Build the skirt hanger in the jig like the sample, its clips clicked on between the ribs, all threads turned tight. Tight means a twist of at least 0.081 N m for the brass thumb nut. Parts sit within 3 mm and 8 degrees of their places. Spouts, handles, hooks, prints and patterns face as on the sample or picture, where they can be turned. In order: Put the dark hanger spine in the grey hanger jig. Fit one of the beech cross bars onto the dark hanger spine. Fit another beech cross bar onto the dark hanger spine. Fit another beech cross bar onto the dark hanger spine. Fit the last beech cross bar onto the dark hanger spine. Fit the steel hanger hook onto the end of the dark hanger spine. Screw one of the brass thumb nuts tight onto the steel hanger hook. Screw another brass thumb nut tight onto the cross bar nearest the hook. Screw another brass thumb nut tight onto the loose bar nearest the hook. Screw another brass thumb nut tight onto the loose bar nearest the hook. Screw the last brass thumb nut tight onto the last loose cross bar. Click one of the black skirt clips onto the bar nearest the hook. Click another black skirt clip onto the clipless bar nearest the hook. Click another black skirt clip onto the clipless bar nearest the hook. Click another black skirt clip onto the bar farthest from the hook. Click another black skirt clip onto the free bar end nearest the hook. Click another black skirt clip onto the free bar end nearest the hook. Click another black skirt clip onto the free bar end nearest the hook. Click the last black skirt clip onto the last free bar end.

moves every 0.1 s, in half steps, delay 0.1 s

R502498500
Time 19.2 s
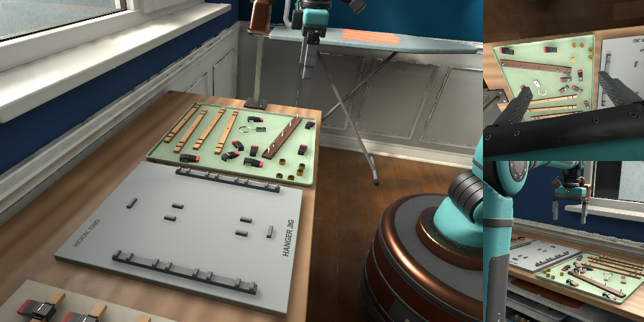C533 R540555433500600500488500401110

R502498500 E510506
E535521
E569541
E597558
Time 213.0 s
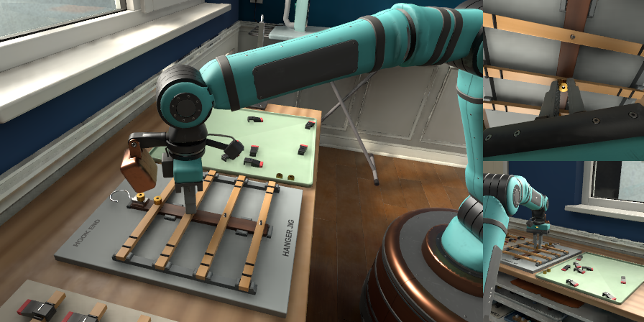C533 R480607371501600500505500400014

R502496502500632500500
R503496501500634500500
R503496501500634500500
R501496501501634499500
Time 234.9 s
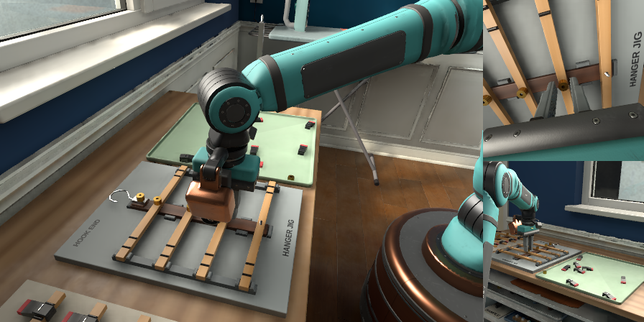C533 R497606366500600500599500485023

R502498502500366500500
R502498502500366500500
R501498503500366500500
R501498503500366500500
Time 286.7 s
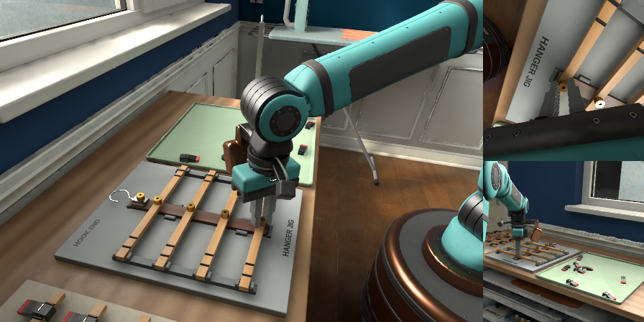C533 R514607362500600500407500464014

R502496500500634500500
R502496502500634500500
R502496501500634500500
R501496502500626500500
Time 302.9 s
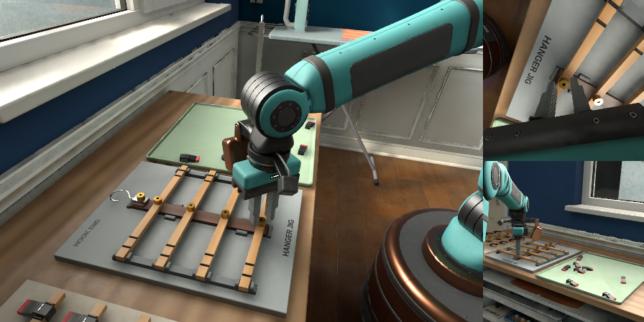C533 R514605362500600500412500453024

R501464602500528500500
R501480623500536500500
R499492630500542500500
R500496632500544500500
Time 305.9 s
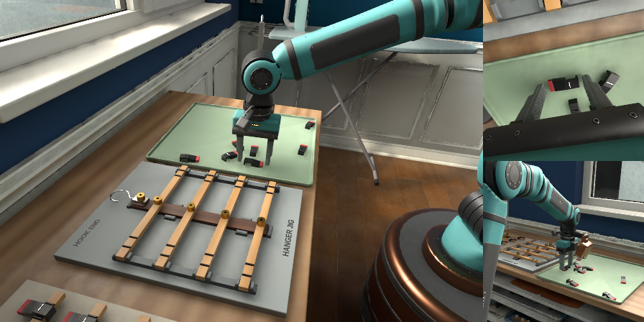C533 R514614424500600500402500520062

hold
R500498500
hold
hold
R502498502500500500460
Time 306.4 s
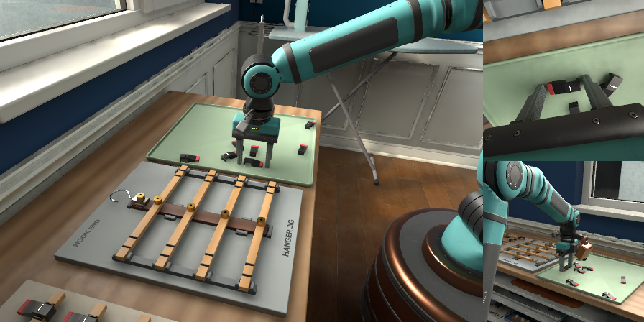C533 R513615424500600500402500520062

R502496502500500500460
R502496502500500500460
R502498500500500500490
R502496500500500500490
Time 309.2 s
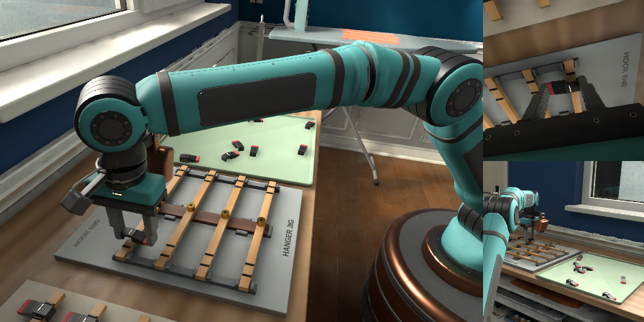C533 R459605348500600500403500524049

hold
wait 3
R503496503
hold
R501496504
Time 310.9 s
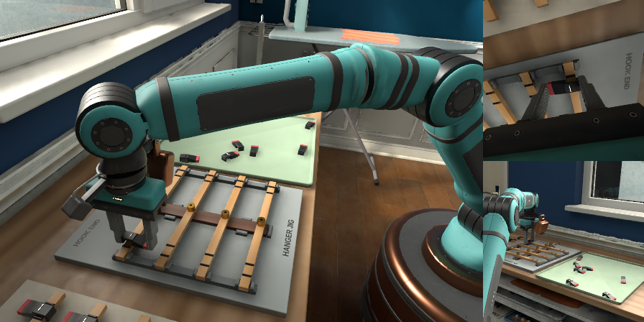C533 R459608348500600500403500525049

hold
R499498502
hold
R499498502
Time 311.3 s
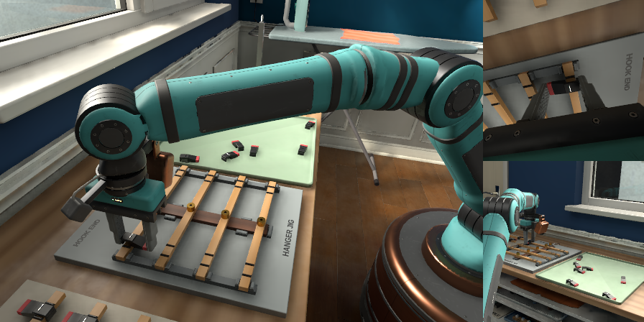C533 R459608348500600500403500525049

hold
R502502501
R502504501
R504508501
R504506501
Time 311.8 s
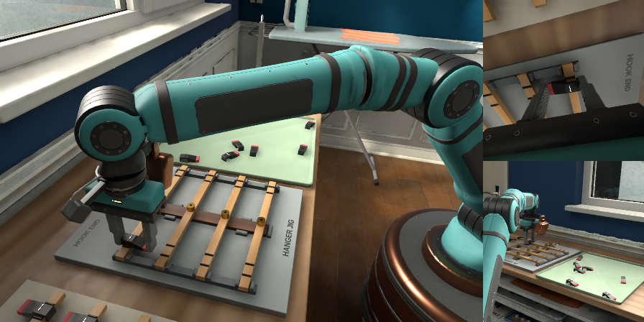C533 R458609348500600500403500525049

hold
hold
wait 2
R502508501
R502520501
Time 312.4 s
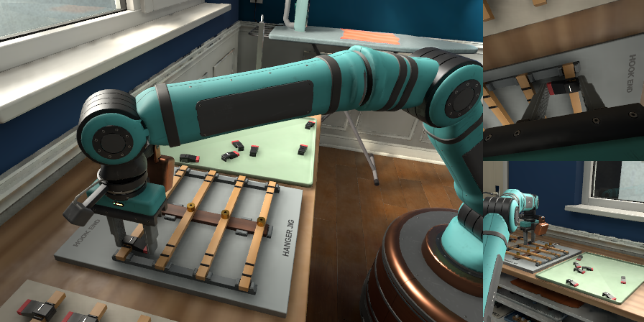C533 R459610348500600500403500525049

R502530501
R500538502
R500544502
R500548502
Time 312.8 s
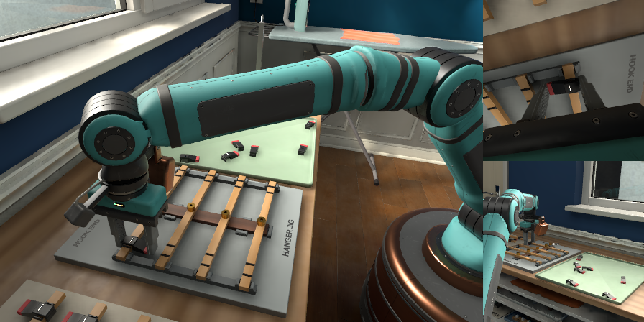C533 R459610348499600500403499525049

R500550502
R500546502
R502530501
R502512501
R502500501
R502490501
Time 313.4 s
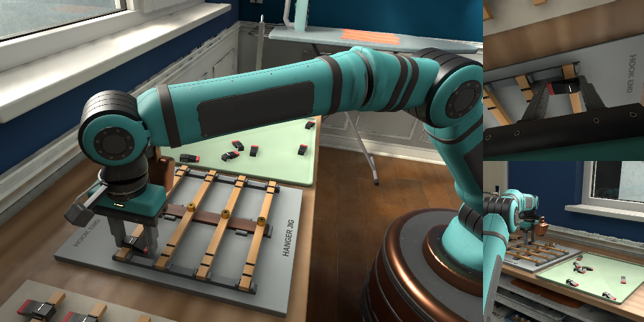C533 R459610348500600500403500525049

hold
hold
hold
R502496501
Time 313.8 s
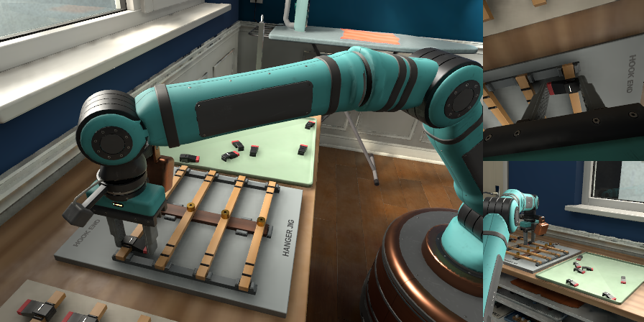C533 R459610348500600500403500525049

R502500501500500500510
R502502501500500500509
hold
hold
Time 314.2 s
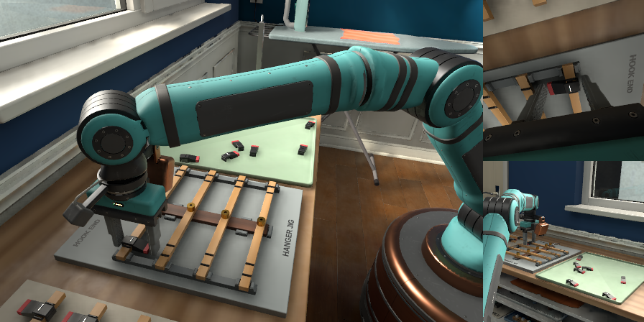C533 R459610348500600500403500525058

R500494502
R500484502
R503468505
R505448521500498500500
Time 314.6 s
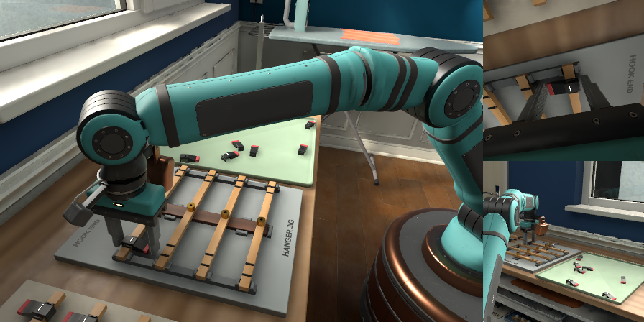C533 R459610348500600500403500525058

R509436543500496500500
R515446577500494500500
R519466604500492500504
R523484622500490500500
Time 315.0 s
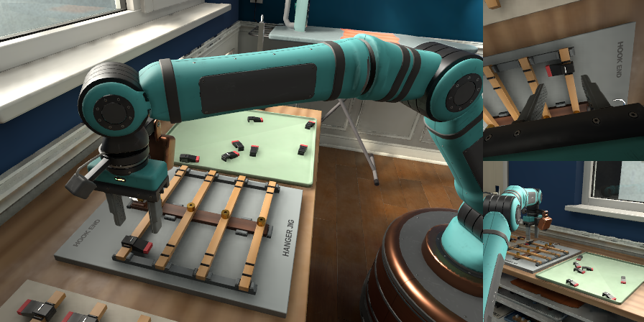C533 R460600357500600500403500522059

R522492628500490500500
R524496628500488500500
R524496628500488500500
R523498628500488502500
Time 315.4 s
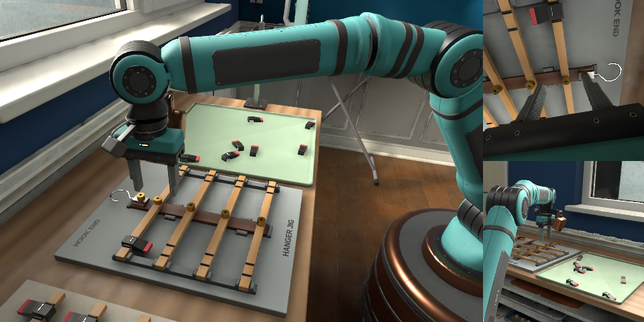C533 R464599379500600499401500516062

R523496628502488502500
R522498628502488500500
R522498628502488500500
R523504626500490500500
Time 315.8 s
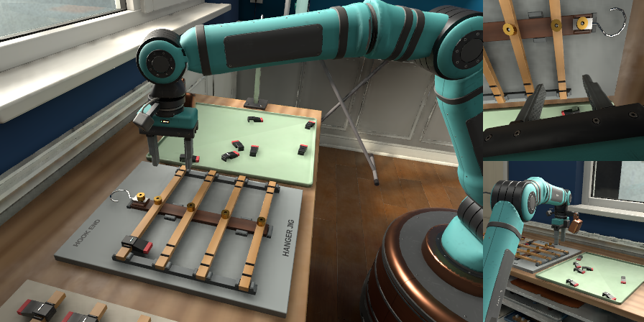C533 R468599402500600500400500508062

R522508621500490500500
R519518601500492500500
R513530578502494500500
R509530548502496500500
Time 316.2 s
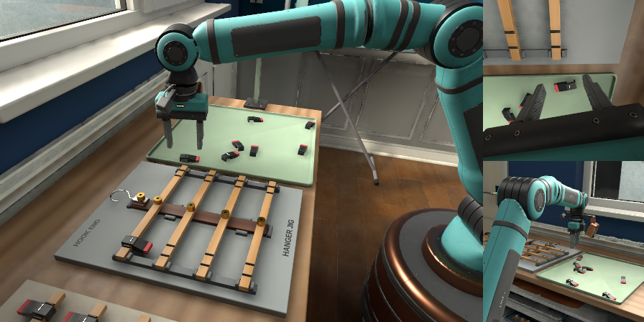C533 R471601421500600499400500503062

R506524526
R504514508
hold
R502498500
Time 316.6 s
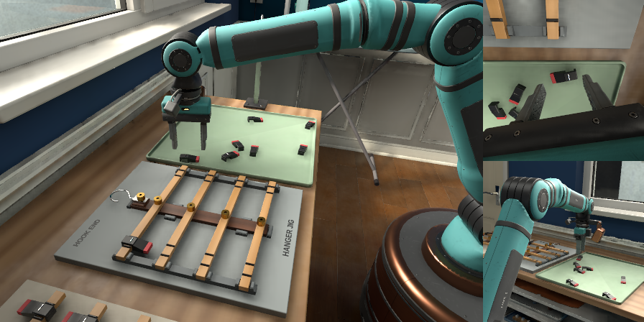C533 R472606427500600500400500501062

hold
hold
R502508500
R502522500500498500500
R500534500
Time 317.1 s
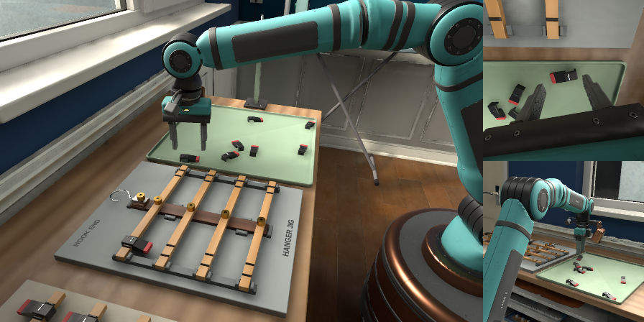C533 R472607427500600500400500501062

R500538500
R500532500
R502522500
hold
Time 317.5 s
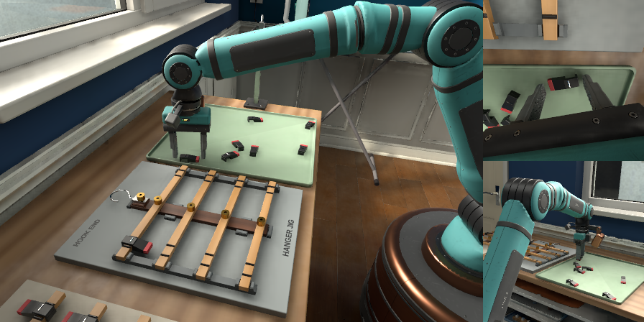C533 R472613427500600500400500500062

hold
R502498500
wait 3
R502498500500500500460
R502498500500500500460
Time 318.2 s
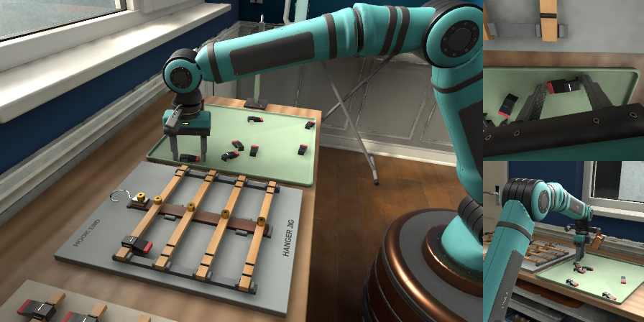C533 R472615427500600500400500500062

R502498500500500502460
R502496500500500502490
R502494500500500500490
R502486500500500500490
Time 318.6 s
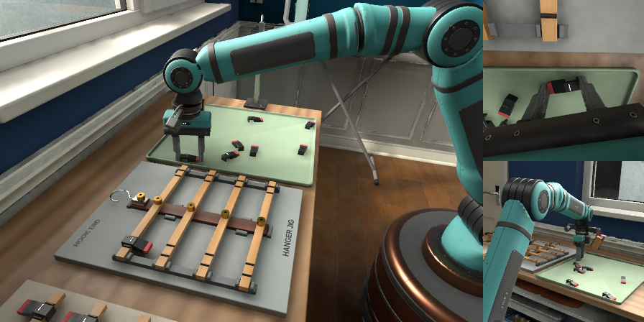C533 R472615427500600500400500500049

R502470498
R502444490
R504426474500502500500
R506426444500506500500
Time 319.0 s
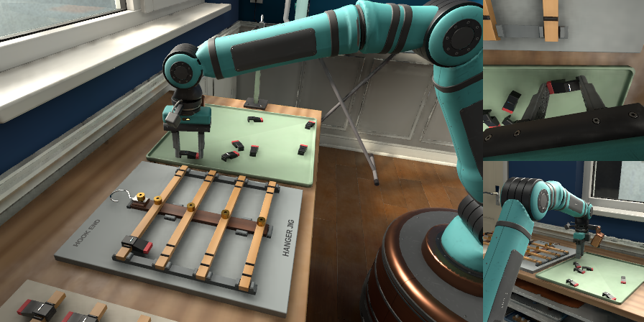C533 R472611426500600500400500500049

R508438414498508500500
R507458394498510500500
R507474384500510500500
R509488382500510500500
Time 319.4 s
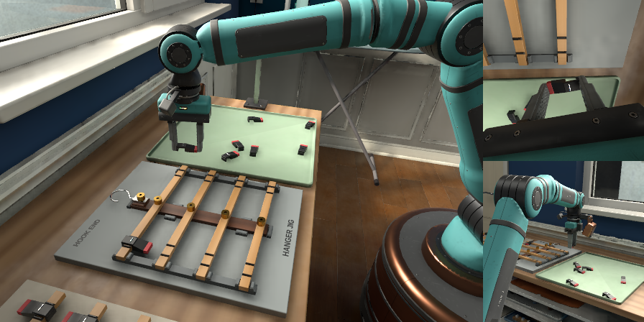C533 R473599411500600500400500505049

R509492379500510500500
R509494381498510500500
R507496381498510500500
R509498380498510500500
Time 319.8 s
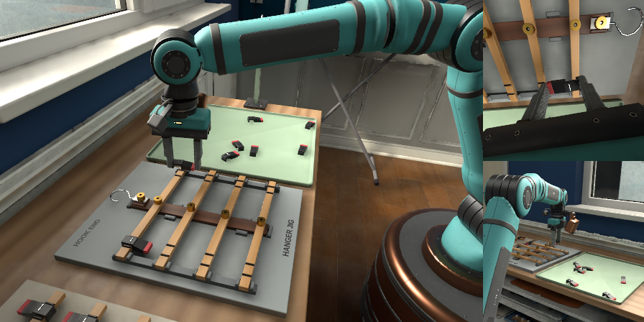C533 R474598391500600501401500511049

R509498380498512500500
R510496382500512500500
R510498383500510500500
R510504384500508500500
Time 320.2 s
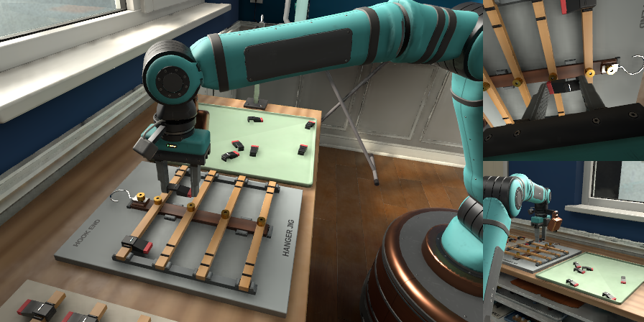C533 R475598370500600500402500518049

R509512388498508500500
R507520407498508500500
R505528429
R504530458
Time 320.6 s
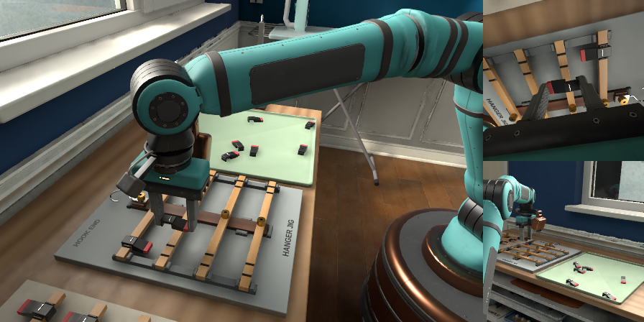C533 R476600350500600501403499523049

R503524481
R503512495498502500500
hold
hold
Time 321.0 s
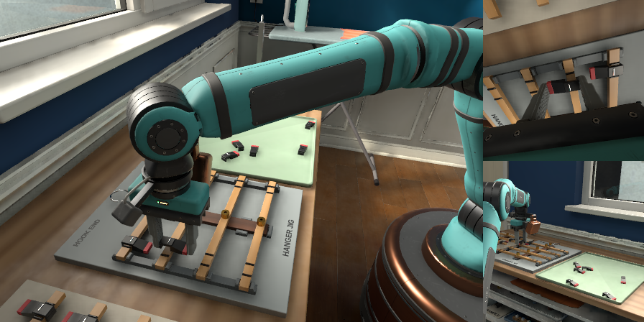C533 R476606344500600500403500524049

R502496500500500500500
hold
hold
R502500501
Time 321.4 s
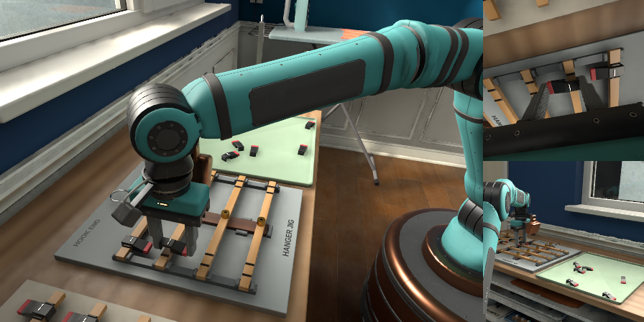C533 R476606344500600500403500525049

R502504501
R502508501
R502506501
hold
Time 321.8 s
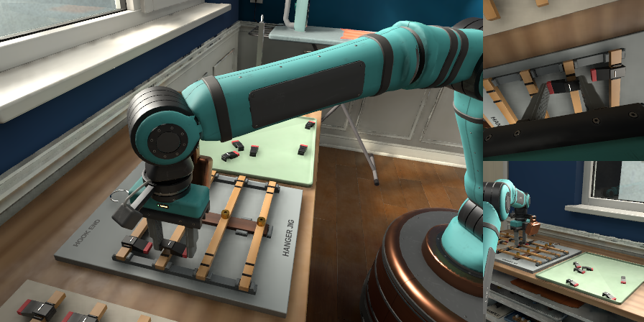C533 R476607344500600500403500525049

R500500502
hold
R499498502
R499498502
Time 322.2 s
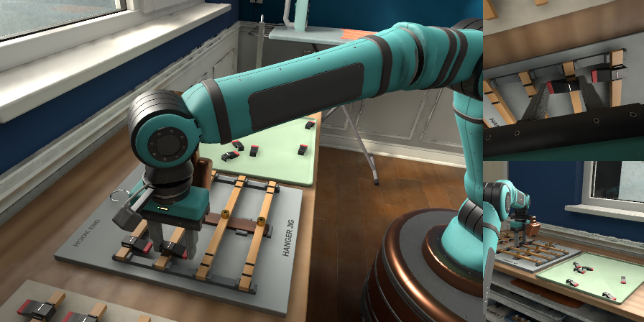C533 R476608344500600500403500525049

hold
R502500501
R504502501
R504506501
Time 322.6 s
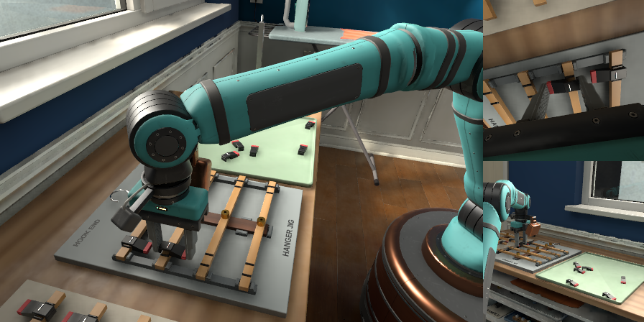C533 R476608344500600500403500525049

R504506501
R502504501
hold
hold
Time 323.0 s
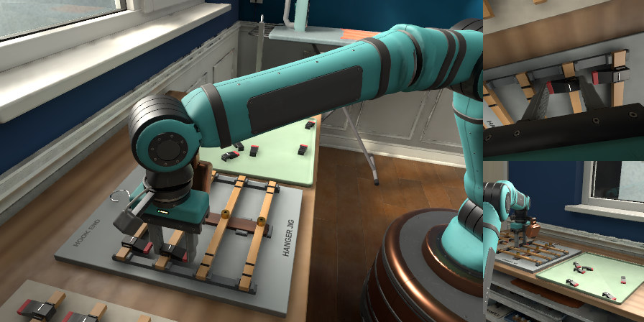C533 R476610344500600500403500525049

R502508501
R502518501
R502528501
R502536501
R502542501
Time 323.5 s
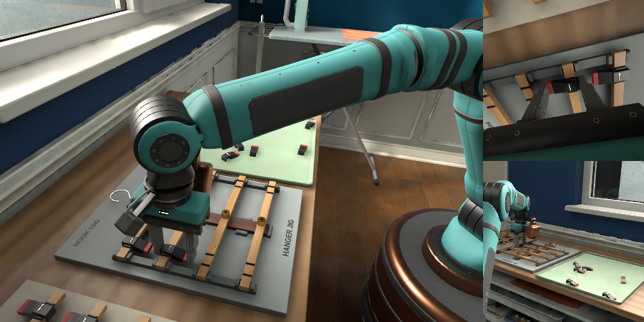C533 R476610344499600500403499525049

R502546501
hold
R502544501
R502528501
R502510501
R502500501
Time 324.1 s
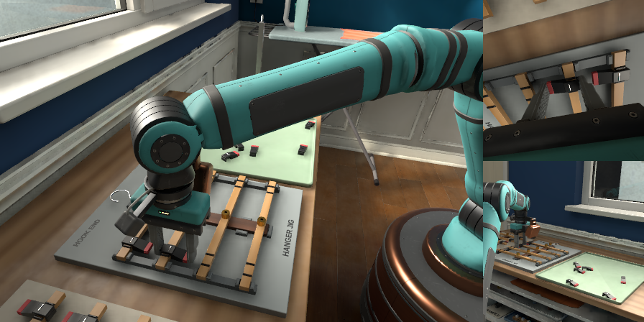C533 R476610344499600500403499525049

R502490501
R502488501
hold
hold
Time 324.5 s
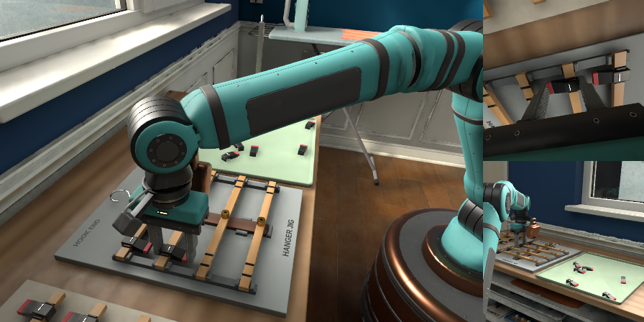C533 R476610344500600500403500525049

hold
hold
R500500502
R500502502502500500510
R502504501502500500509
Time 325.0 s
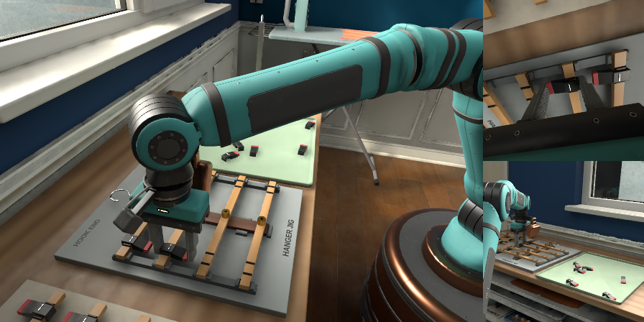C533 R476609344500600499403500525049

R502500501
hold
R502494501
R502484501
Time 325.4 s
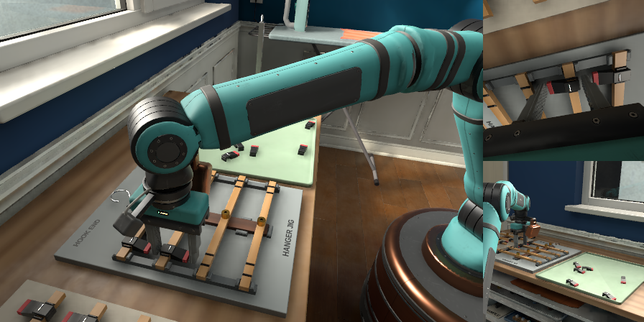C533 R476610344500600500403500525058

R503470503
R515448519500494500500
R528436538500486500500
R550446568499476502500
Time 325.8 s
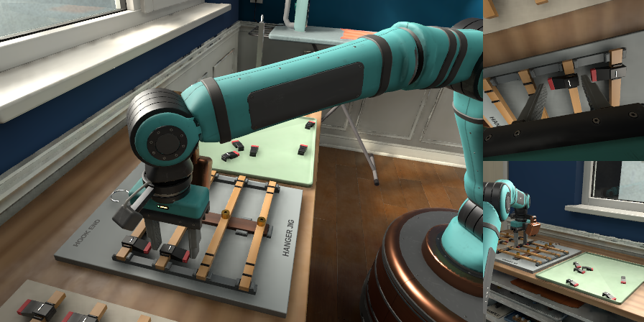C533 R477606345500600500403500524058

R567468590498470500504
R577488604500464500500
R580494607500460500500
R579496607502458500500
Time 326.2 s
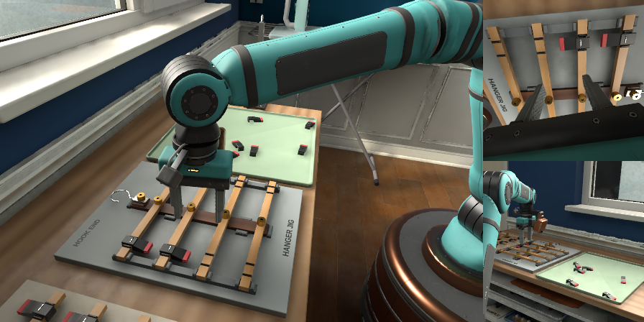C533 R487599359500600499400500507062

R578496604500456500500
R574496601500456500500
R574498597500456500500
R570496594502456500500
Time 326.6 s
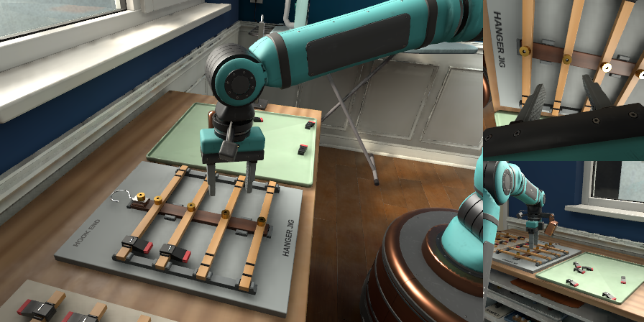C533 R502599379500600499403500476062

R571496595502456501500
R570496595502456501500
R570498594500456500500
R571498594500456500500
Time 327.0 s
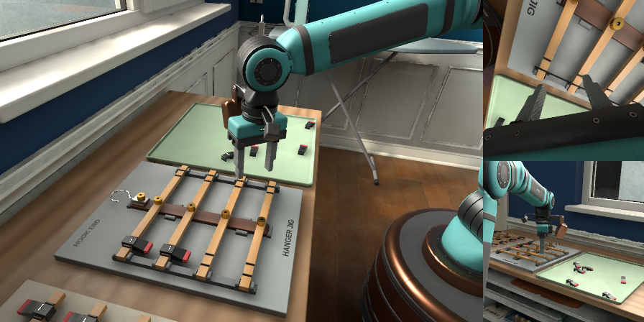C533 R513599394500600500411500454062

R570498595500456500500
R572496599502456501500
R573498600502454501500
R577498601501456499500
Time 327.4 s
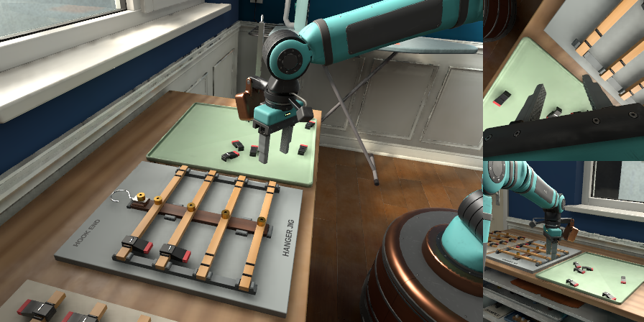C533 R525599411500600499428499431062

R578498604501456499500
R577502605502460499500
R575510599500464500500
R563520583500470500500
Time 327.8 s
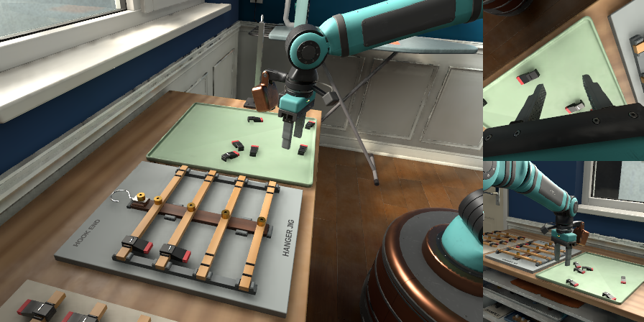C533 R539600430500600500449500414062

R550530566500478500500
R530530541503486501500
R517526521502492499500
R507514506
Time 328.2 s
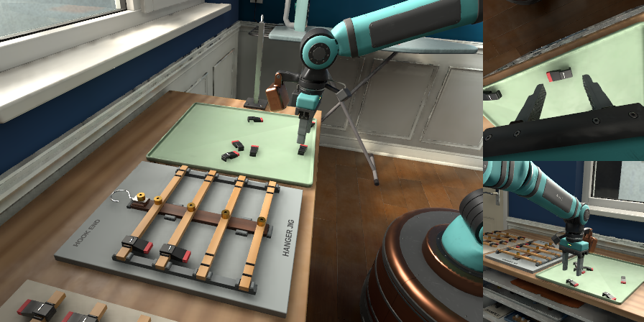C533 R548604443500600499463499407062

R503506501500498500500
hold
hold
hold
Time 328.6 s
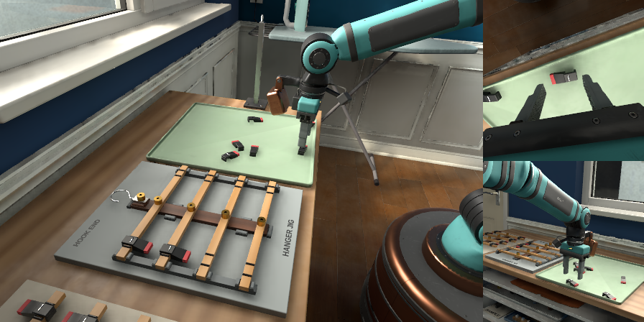C533 R549607443500600499465499406062

hold
hold
R501498497
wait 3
R502510499
R502522499
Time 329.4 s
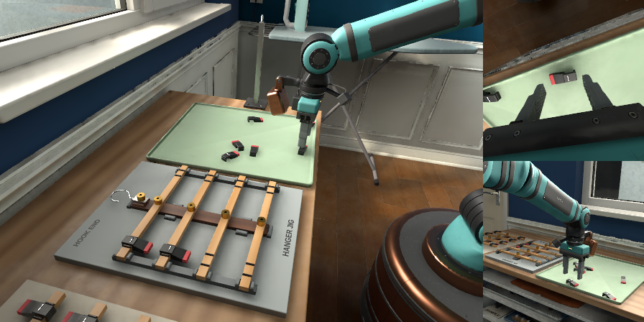C533 R549607443500600499465499406062

R502534499
R502538499
R502532499
R502522499
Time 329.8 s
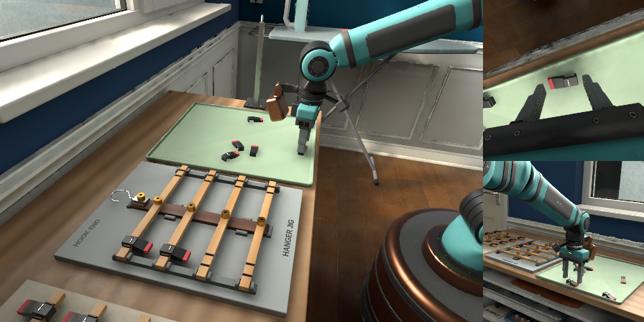C533 R549612443500600499465499406062

hold
hold
hold
R502498499500500500460
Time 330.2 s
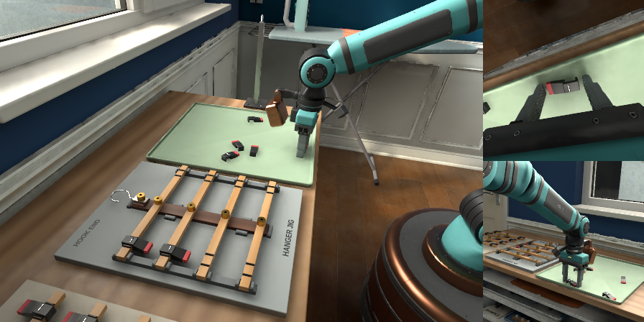C533 R549615443500600499465499406062

R502498499500500500460
R502498499500500500460
R502498499500500500490
R502496499502500499490
R502484499502500499490
